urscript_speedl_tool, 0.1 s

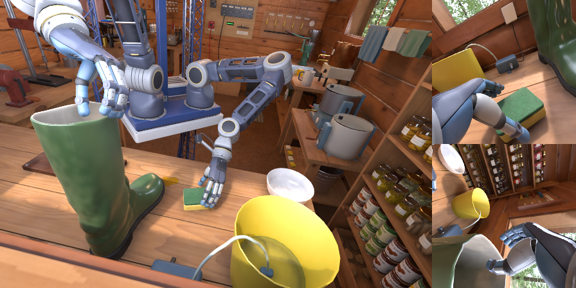R -165 153 300, 4 88 -48, 95 -19 -26, 45, tips 13 11 104, 18 68 105, 3 68 105, -10 69 102. L 9 483 459, -41 88 -24, -17 18 97, 81, tips 13 10 103, 18 -89 104, 3 -90 105, -11 -90 102. Camera 526, 6 55 83, 99 -10 0

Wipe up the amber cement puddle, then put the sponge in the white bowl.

speedl(in_tool([0.005, -0.007, 0.072, 0.00, 0.00, 0.00]), a=5) # right
rq_move(111) # right
set_thumb([0.000, 0.000, 0.000]) # right
set_index([0.000, 0.000, 0.000]) # right
set_middle([0.000, 0.000, 0.000]) # right
set_ring([0.000, 0.000, 0.000]) # right
speedl(in_tool([-0.004, 0.004, 0.039, 0.00, 0.00, 0.00]), a=5) # left
rq_move(0) # left
set_thumb([0.000, 0.000, 0.000]) # left
set_index([0.000, 0.000, 0.000]) # left
set_middle([0.000, 0.000, 0.000]) # left
set_ring([0.000, 0.000, 0.000]) # left
